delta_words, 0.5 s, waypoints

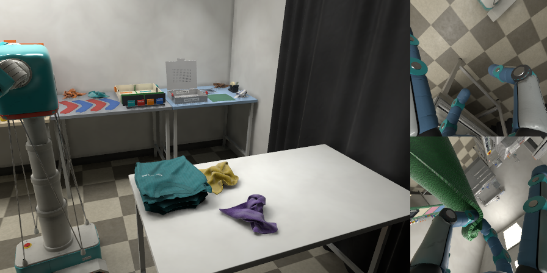R -1408 147 1385, -79 42 -45, -36 -91 -21, 1, tips 0 -9 121, 85 0 117, 0 5 118, -75 0 122. L -1156 588 1163, 0 100 1, 87 0 48, 40, tips 0 27 123, 95 0 110, 0 -26 123, -94 0 111. Base. Camera 1615, 1 39 92, 100 -3 0

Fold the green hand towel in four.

R right 2 up 1 away 2 tipaway 0 close 1t500518487i500500500m500477481r500500500 L right 1 up 1 away 1 tipaway 0t500500500i502500498m500500500r496500497
